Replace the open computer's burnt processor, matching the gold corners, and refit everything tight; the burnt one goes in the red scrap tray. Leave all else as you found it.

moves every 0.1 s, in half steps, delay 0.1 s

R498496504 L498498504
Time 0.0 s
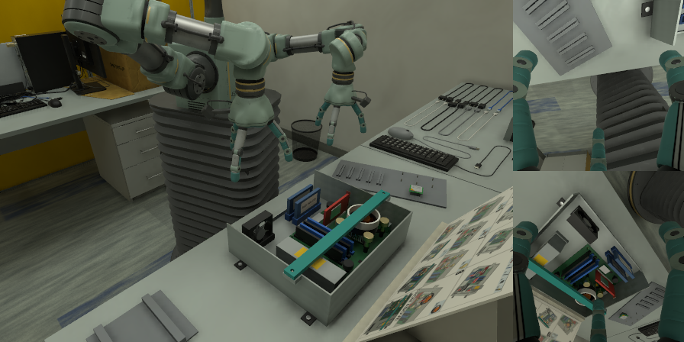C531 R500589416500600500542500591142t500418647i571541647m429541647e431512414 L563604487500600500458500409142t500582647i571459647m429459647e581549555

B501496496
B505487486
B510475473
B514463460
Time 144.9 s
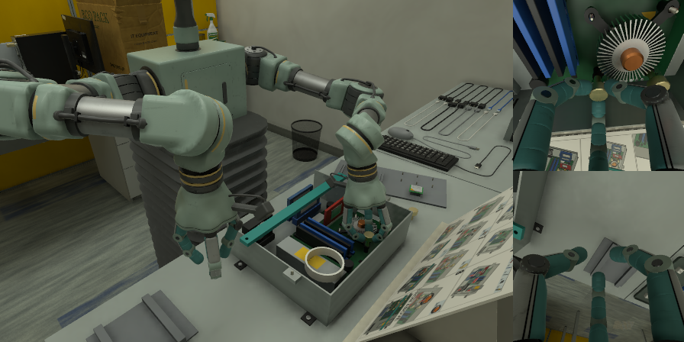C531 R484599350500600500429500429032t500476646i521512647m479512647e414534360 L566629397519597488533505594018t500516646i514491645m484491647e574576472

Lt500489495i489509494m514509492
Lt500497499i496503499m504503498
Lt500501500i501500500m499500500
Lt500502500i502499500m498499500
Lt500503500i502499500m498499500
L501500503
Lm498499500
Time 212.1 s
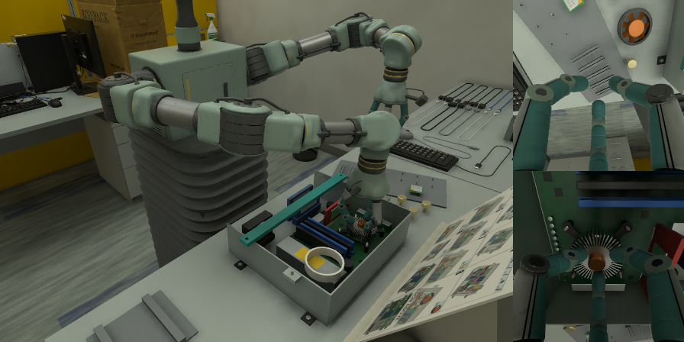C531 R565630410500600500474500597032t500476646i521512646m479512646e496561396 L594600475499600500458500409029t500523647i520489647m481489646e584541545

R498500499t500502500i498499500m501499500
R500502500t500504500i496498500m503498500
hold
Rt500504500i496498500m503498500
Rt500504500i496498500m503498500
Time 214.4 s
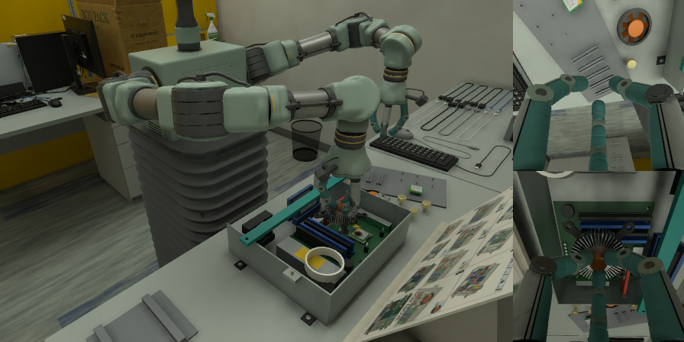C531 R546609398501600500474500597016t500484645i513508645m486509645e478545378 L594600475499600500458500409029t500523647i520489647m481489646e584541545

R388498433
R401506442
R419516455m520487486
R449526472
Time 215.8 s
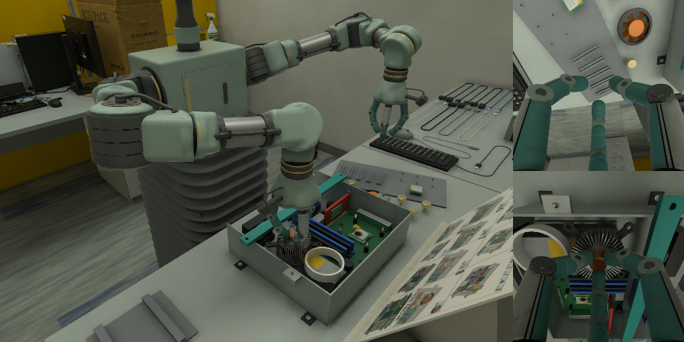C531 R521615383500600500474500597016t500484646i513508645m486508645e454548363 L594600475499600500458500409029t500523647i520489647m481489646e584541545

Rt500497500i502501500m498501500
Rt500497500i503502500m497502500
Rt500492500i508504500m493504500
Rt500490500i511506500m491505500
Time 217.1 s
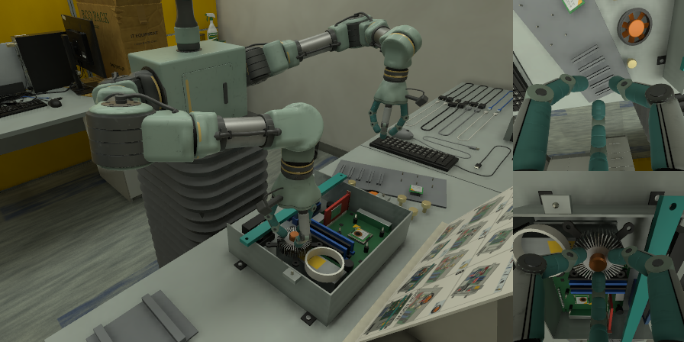C531 R521616383500600500474500597028t500476645i518511644m482511644e454548363 L594600475499600500458500409029t500523647i520489647m481489646e584541545

R497458501
R497442501
R497438501
R497446501
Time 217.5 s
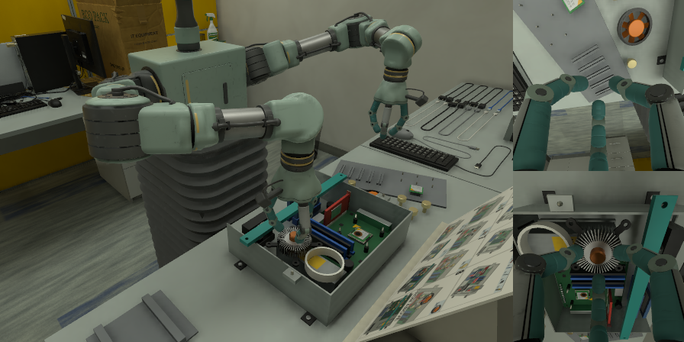C531 R521610383500600500474500597041t500471647i524514647m475514647e453545363 L594600475499600500458500409029t500523647i520489647m481489646e584541545

R497462501
hold
hold
hold
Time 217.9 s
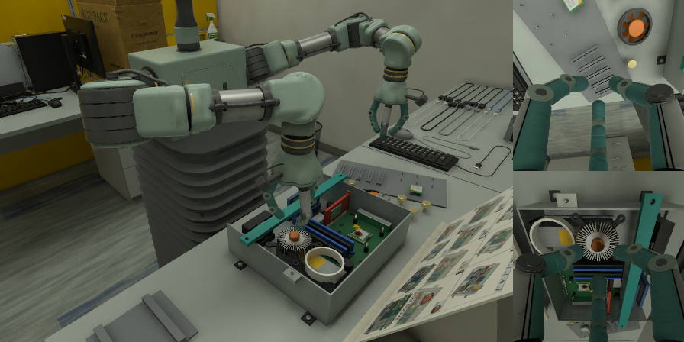C531 R521603383500600500474500597041t500471647i525514647m475515647e453540364 L594600475499600500458500409029t500523647i520489647m481489646e584541545

hold
B499498504
B498492515
B496484530
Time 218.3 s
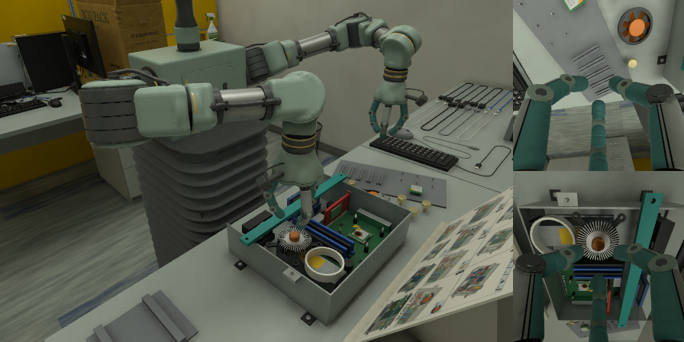C531 R522603383500600500473500596041t500471647i525515647m475515647e453540364 L594600476499600500459500409029t500523647i520489647m481489646e584541545

B494477545
B493470557
B492466565
B492463570
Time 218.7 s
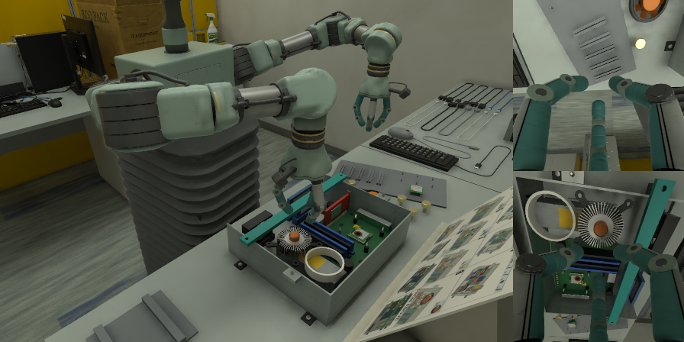C531 R527603389500600500460500591041t500471647i525515647m475515647e460540360 L585600491500600500472500404029t500523647i520489647m481489646e568541556

B492463570
B492465567
B493470559
B494476548
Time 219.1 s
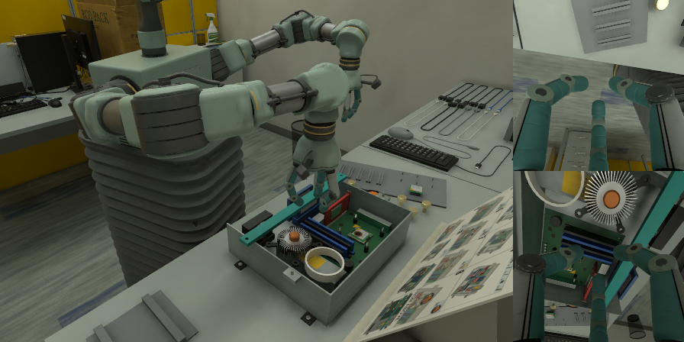C531 R533603397500600500442500581041t500471647i525515647m475515647e474540356 L569599509500600500492500400029t500523647i520489647m481489646e539541570

B496482534
B497490519
hold
B500500501
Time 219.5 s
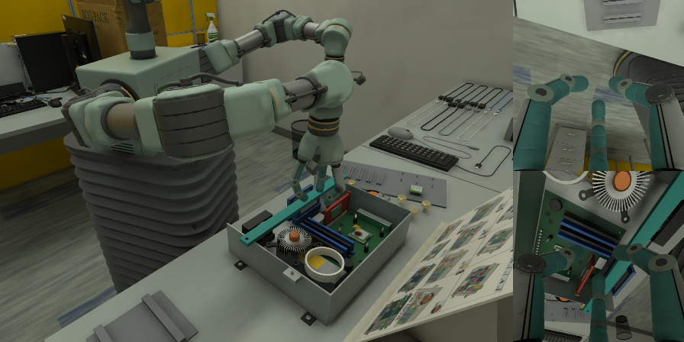C531 R535603401500600500435500576041t500471647i525515647m475515647e482540355 L562599515500600500501500400029t500523647i520489647m481489646e522541574

B500499502
B499498505
B499497506
B499496507
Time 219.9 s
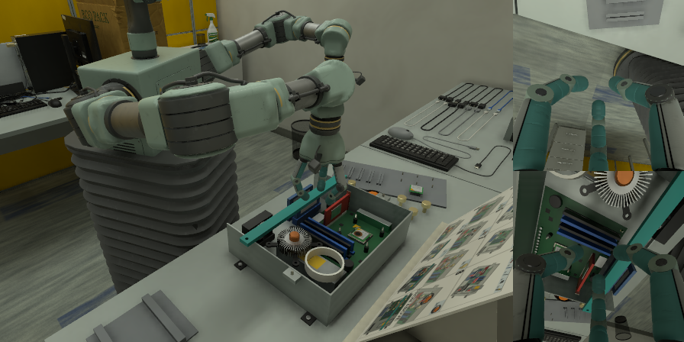C531 R536603402500600500434500575041t500471647i525515647m475515647e483540355 L561600517499600500502500400029t500523647i520489647m481489646e521541575

B499495509
B498495510
B498494511
B498493513
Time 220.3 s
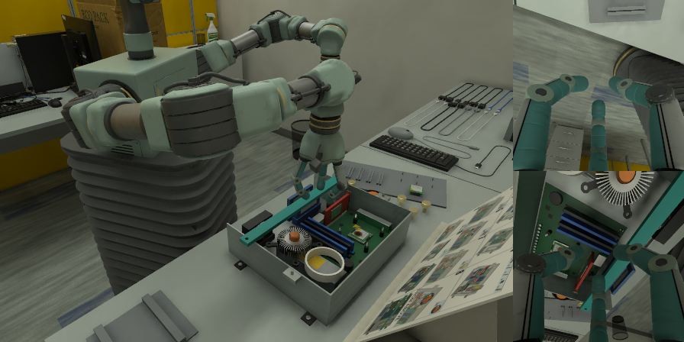C531 R536603403500600500432500573041t500471647i525515647m475515647e484540355 L559600518500600500505500400029t500523647i520489647m481489646e517541576

B498493514
B498493515
B498492515
B498491516
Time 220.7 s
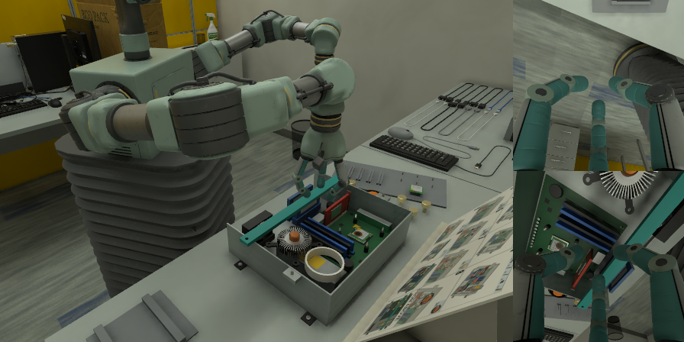C531 R537603405500600500429500570041t500471647i525515647m475515647e487540355 L554600522500600500509500400029t500523647i520489647m481489646e511541577

B498491517
B498491517
B497491517
B497491518
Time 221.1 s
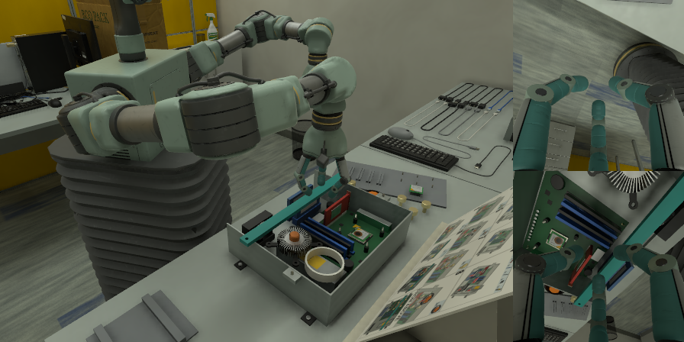C531 R538603407500600500426500567041t500471647i525515647m475515647e491540354 L550600524500600500514500401029t500523647i520489647m481489646e504541577

B497491518
B498491518
B498491517
B498491517
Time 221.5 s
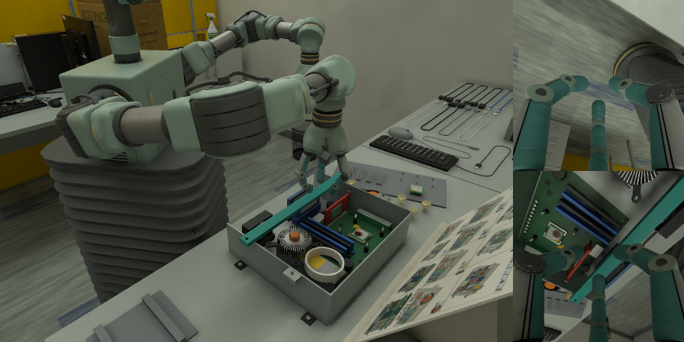C531 R539603410500600500422500563041t500471647i525515647m475515647e494540355 L544600528500600499519499402029t500523647i520489647m481489646e495541578

B497492517
B498492516
B498492515
B498492515
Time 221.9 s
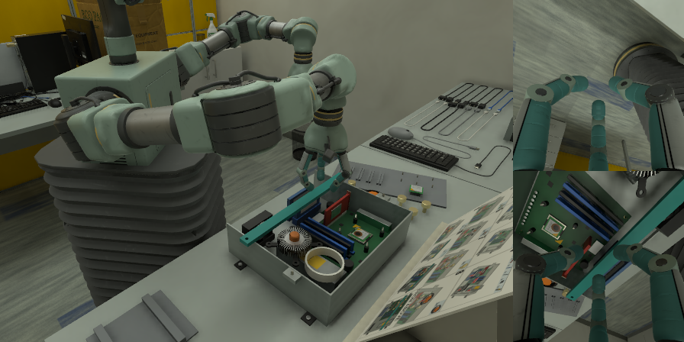C531 R539603413500600500419500559041t500471647i525515647m475515647e498540355 L539600530500600499524500403029t500523647i520489647m481489646e487541578

B498493514
B498494512
B498494511
B498495510
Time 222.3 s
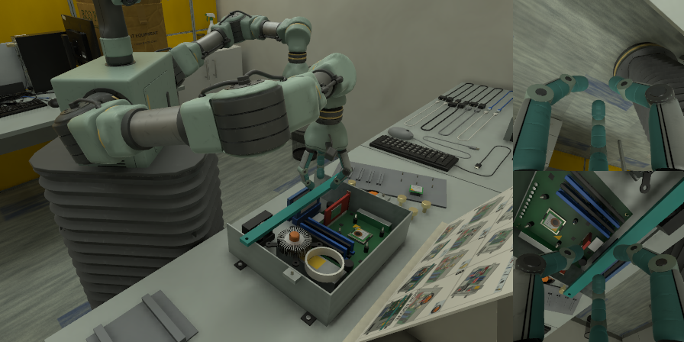C531 R540603415500600500417500555041t500471647i525515647m475515647e501540356 L535600532500600499528500404029t500523647i520489647m481489646e481541578

B499496509
B499496507
B499497506
B499498504
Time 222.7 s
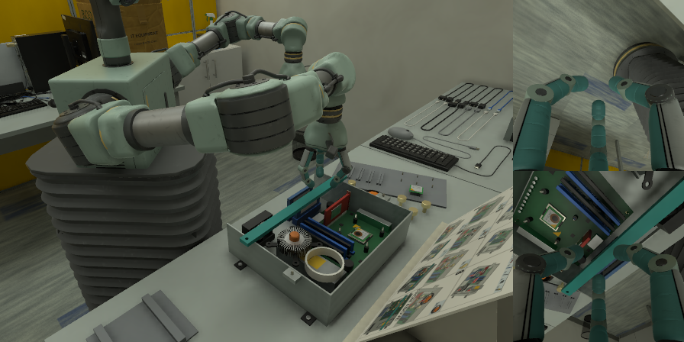C531 R540603416500600500416500554041t500471647i525515647m475515647e502540356 L532600534500600499530500405029t500523647i520489647m481489646e477541578

B500499502
hold
hold
hold
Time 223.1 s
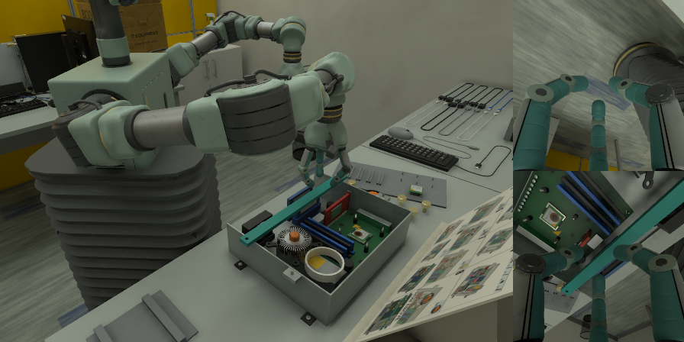C531 R540603417500600500415500553041t500471647i525515647m475515647e503540356 L531600534500600499531500405029t500523647i520489647m481489646e476541578

hold
hold
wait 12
R515504496501478498500
R535512492501450498500
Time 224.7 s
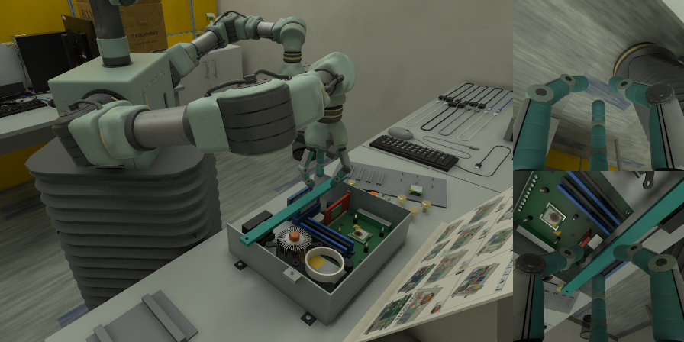C531 R540603417500600500415500552041t500471647i525515647m475515647e503540356 L531600534500600499531500405029t500523647i520489647m481489646e476541578

R561524489502416496500
R577532488503392495500
R586536486503378493500
R589536485502374492500
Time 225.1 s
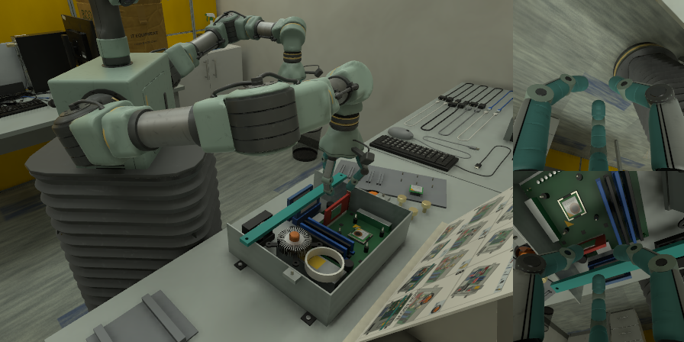C531 R551607415502600502400501505041t500471647i525515647m475515647e505542359 L531600534500600499531500405029t500523647i520489647m481489646e476541578

R585544485500380491500
R577560488500390491500
R555566491500418491500
R530564492501452494500
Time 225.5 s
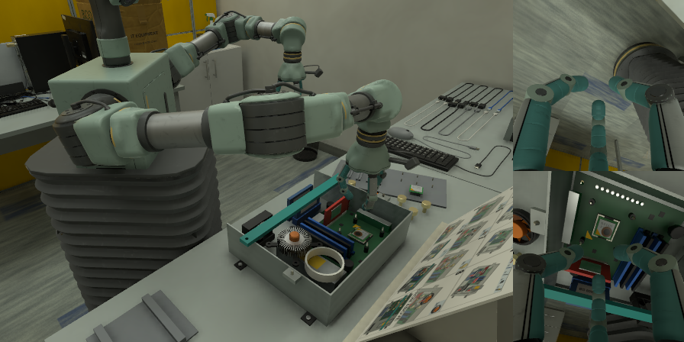C531 R566616413503600504420505440041t500471647i525515647m475515647e508547366 L531600534500600499531500405029t500523647i520489647m481489646e476541578

R509544495
hold
hold
R496498498
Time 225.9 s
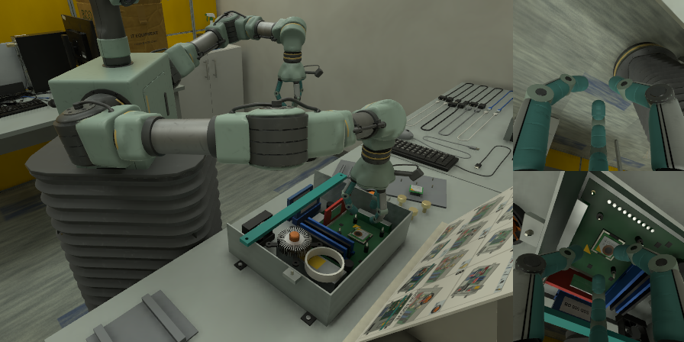C531 R568624413505600505429507430041t500471647i525515647m475515647e510553367 L531600534500600499531500405029t500523647i520489647m481489646e476541578

hold
hold
R496512498
R496532498
R496552498
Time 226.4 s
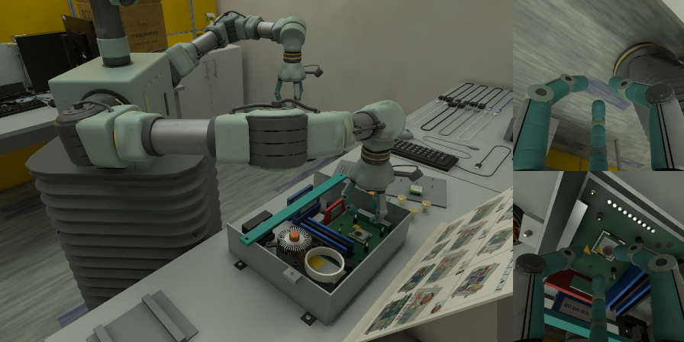C531 R568625413505600505429507430041t500471647i525515647m475515647e510553367 L531600534500600499531500405029t500523647i520489647m481489646e476541578

R499562497
R498558499
R496546498
R496528498
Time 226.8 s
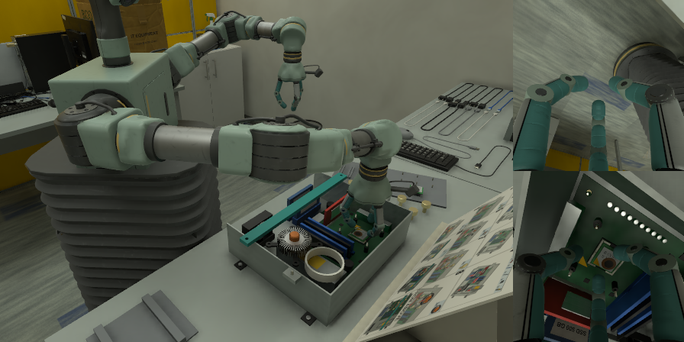C531 R569634413505600505429507430041t500471647i525515647m475515647e510559368 L531600534500600499531500405029t500523647i520489647m481489646e476541578

R496512498
hold
hold
Rt500502500i499499500m501499500
Rt500506500i495497500m505497500
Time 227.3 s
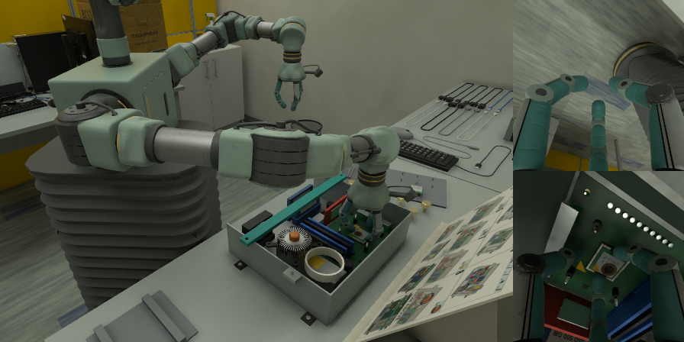C531 R568638413505600505429507430041t500471647i525514647m475514647e510562368 L531600534500600499531500405029t500523647i520489647m481489646e476541578

hold
Rt500506500i495497500m505497500
Rt500506500i495497500m505497500
Ri494497500m506497500
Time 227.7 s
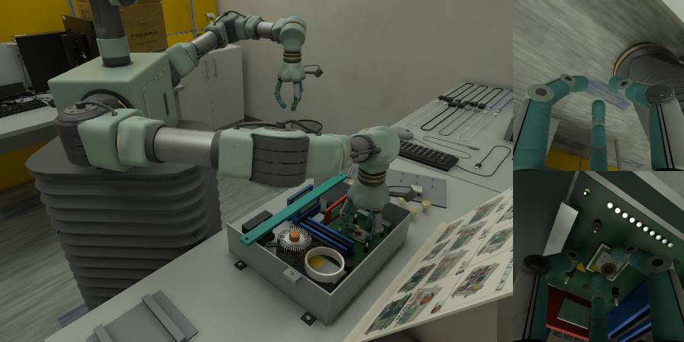C531 R568638413505600505429507430032t500477647i522512647m478512647e510562368 L531600534500600499531500405029t500523647i520489647m481489646e476541578

R496502498500500500500t500502499i495497498m505497498
Rt500504497i491495495m509495495
Rt500501500i494498499m506498499
Rt500500501i493498499m507498499
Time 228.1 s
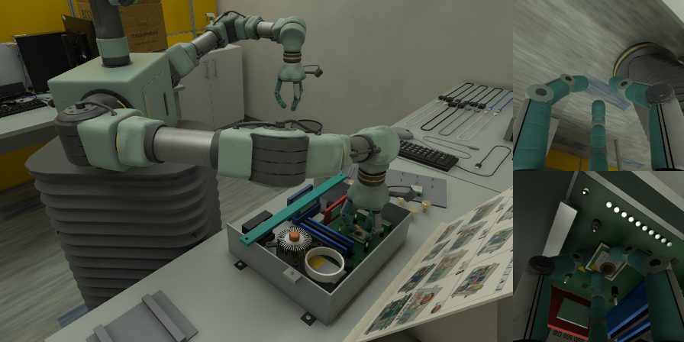C531 R568638412505600505429507430028t500482646i521511647m479511647e510562368 L531600534500600499531500405029t500523647i520489647m481489646e476541578

R498500499i492498499m508498499
R496502498i491497498m509497498
R495502496i490497497
Ri489497497m510497497
R494504495m511497497
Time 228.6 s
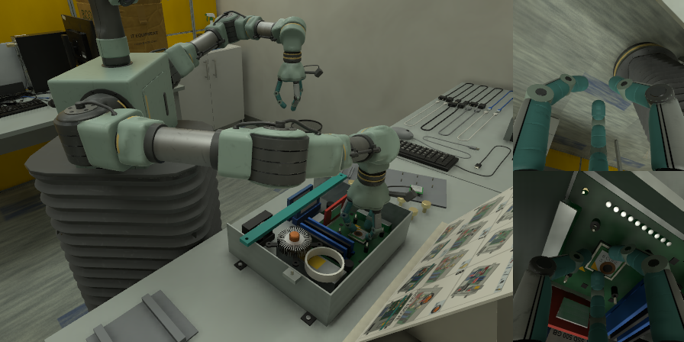C531 R568638412505600505429507430027t500482647i521510648m479510648e510561368 L531600534500600499531500405029t500523647i520489647m481489646e476541578

Ri488498496m512497496
R494504495i487498496m513498496
Ri486499495m514498495
Ri485499495m515499495
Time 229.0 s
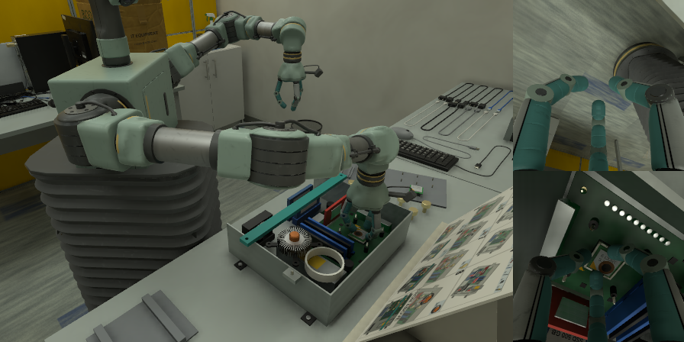C531 R568638412505600505429507430026t500482647i521509648m479509648e510561367 L531600534500600499531500405029t500523647i520489647m481489646e476541578

Ri484499494m516499494
Ri483499494m517499494
hold
Ri482500493m518500493
R495498497i481500493m519500493
R495490497i480500492m520500492
R495482497i479500492m521500492
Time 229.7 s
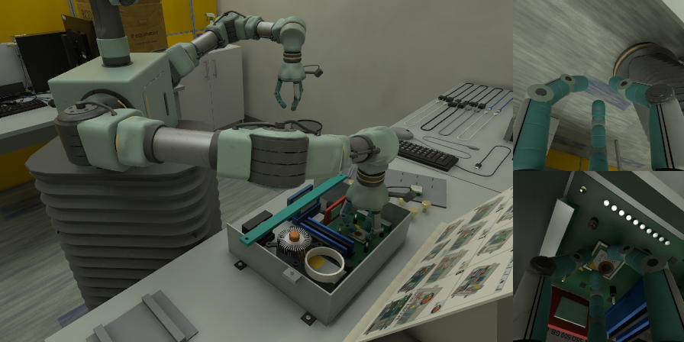C531 R567638412505600505429507430026t500482647i521508648m479509648e510561367 L531600534500600499531500405029t500523647i520489647m481489646e476541578

R497474496i478500491m522500491
R496470498
R498470499i477499490m523499490
R498476499
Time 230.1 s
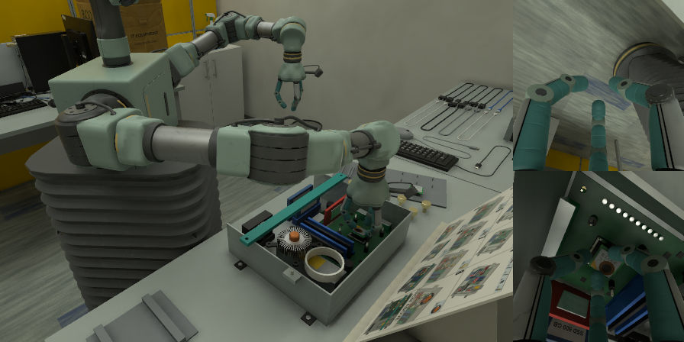C531 R567634412505600505429507430026t500482647i520510648m480510648e510559366 L531600534500600499531500405029t500523647i520489647m481489646e476541578

Ri476498489m524498489
Ri475498488m525497488
R496496498i474497488m526497488
Ri474497487m526497487
Ri473497487m527496487
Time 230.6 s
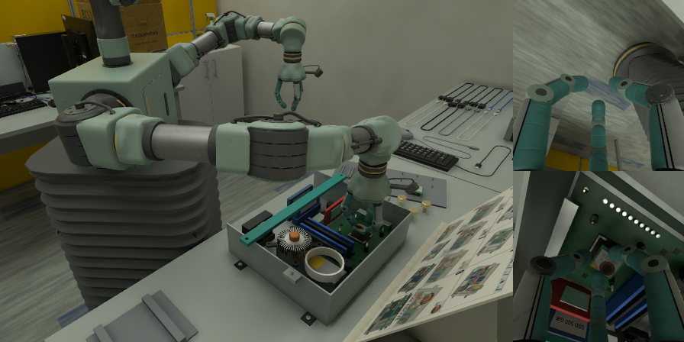C531 R567632412505600505429507430027t500482647i520511648m480511648e510558366 L531600534500600499531500405029t500523647i520489647m481489646e476541578

Ri472496486m528496486
hold
Ri472496485m529495485
Ri472496486
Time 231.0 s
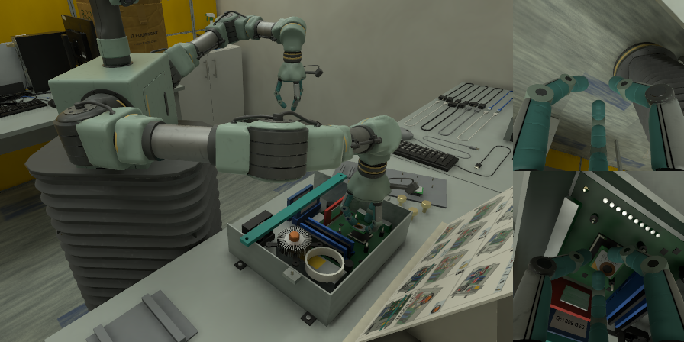C531 R567632412505600505429507430025t500482647i519510647m480511648e510558366 L531600534500600499531500405029t500523647i520489647m481489646e476541578

Rm529494485
Ri472496486m530494484
Ri471496485m530493483
Rm531493483
Rm531493482
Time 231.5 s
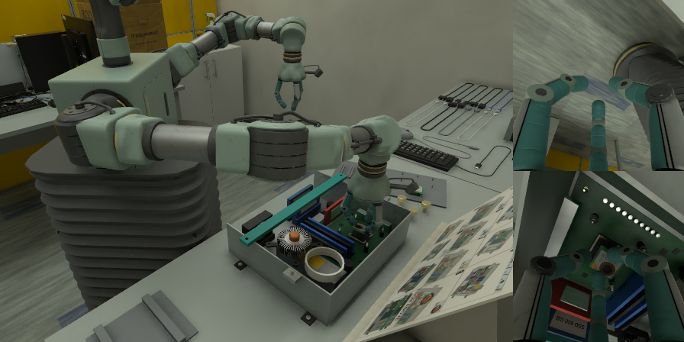C531 R567632412505600505429507430025t500482647i519510647m480511648e510558366 L531600534500600499531500405029t500523647i520489647m481489646e476541578

Ri470496485m532492482
hold
Ri469496484m532492482
R496484498
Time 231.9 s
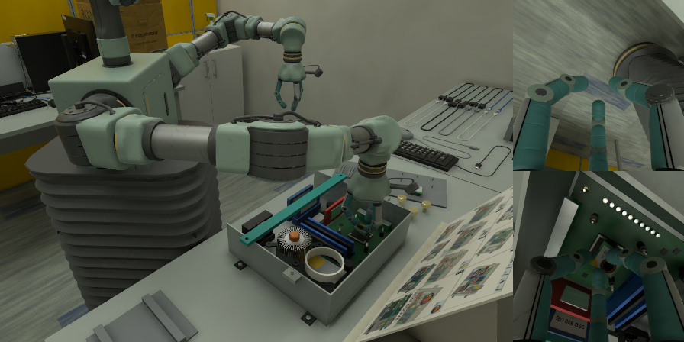C531 R567632412505600505429507430020t500482647i516510646m486509645e510558366 L531600534500600499531500405029t500523647i520489647m481489646e476541578

R496464498i497501500m507498496
R498432499i508502504m494501503
R498404499i511503505m490502504
R489390486500504500500i511502504m490502504
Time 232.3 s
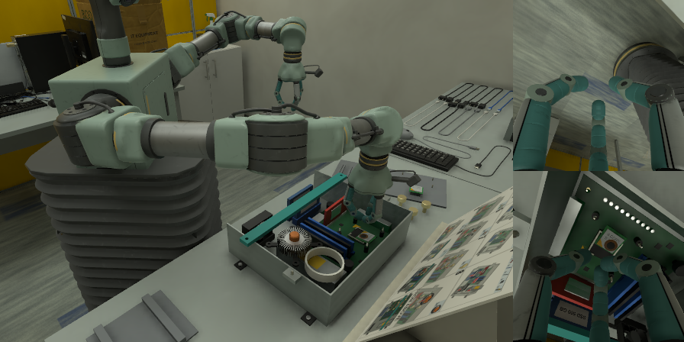C531 R567627412505600505429507430009t500482647i506508642m493508643e509554366 L531600534500600499531500405029t500523647i520489647m481489646e476541578

R476392467498508499500i508500503
R459418436498514499500i504500501
R443452411498518499500
R432482392498522499500
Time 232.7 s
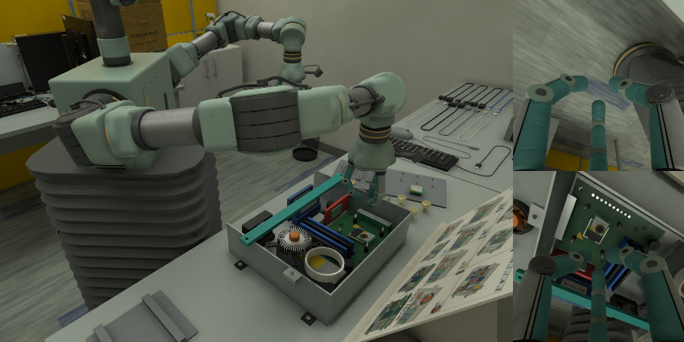C531 R563608405506600504425507434021t500482647i517509647m484510646e506543361 L531600534500600499531499405029t500523647i520489647m481489646e476541578

R428494386498524499500
R428498386498526499500i499500500m501500500
R428498386496526498500
R427498388496526498500
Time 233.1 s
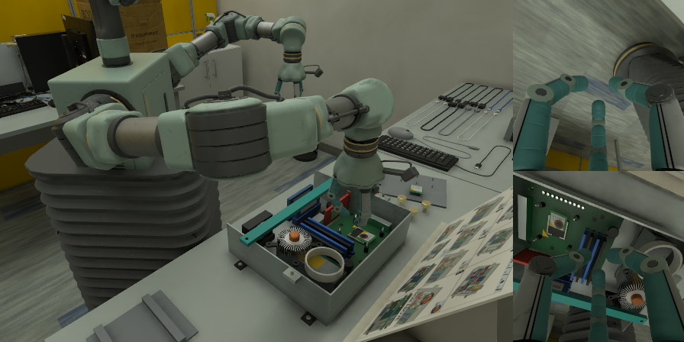C531 R551607386508600502417507445022t500482647i517509646m484510647e494541342 L531600534500600499531500405029t500523647i520489647m481489646e476541578

R427498388498524499500e418498417
R425498387498524499500
R428498386498526499500
R428498386496526498500
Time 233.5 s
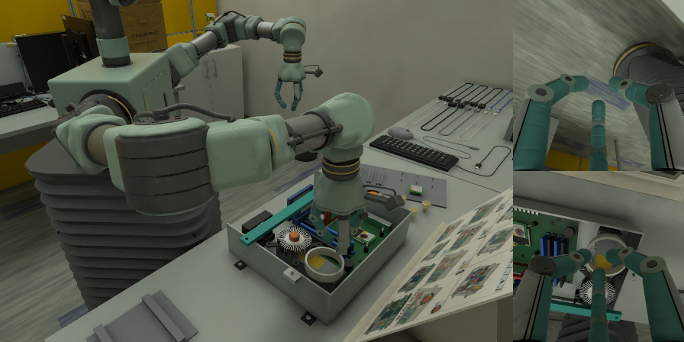C531 R539607366509600499410508458021t500482647i516509646m484510646e480541326 L531600534500600499531500405029t500523647i520489647m481489646e476541578

R427498388497526496500
R427498388497524496500
R427498388499524497500
R430498387499526497500
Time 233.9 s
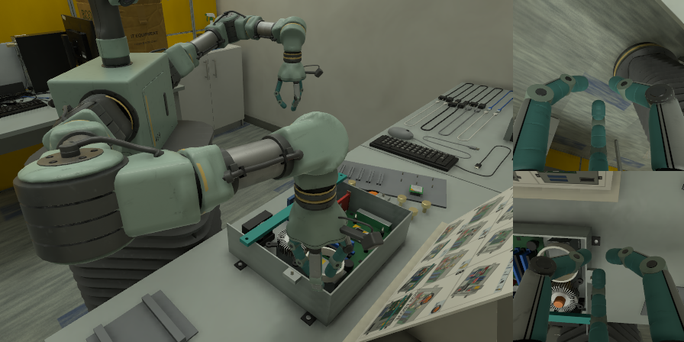C531 R527607346511599497404509472021t500482647i516509646m484510646e462544314 L531600534500600499531500405029t500523647i520489647m481489646e476541578

R430498387499526497500
R438498384497530496500
R448498380497534496500
R471498375496540494500
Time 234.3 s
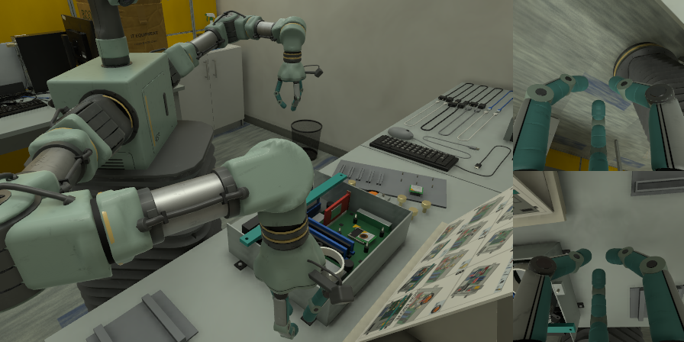C531 R516607326512599494401511489021t500482647i516509646m484510646e444550306 L531599533500600500531500405029t500523647i520489647m481489646e476541578

R492498372497544492500
R517498375498548490500
R540496379496552489500
R561496390497556488500e554474512
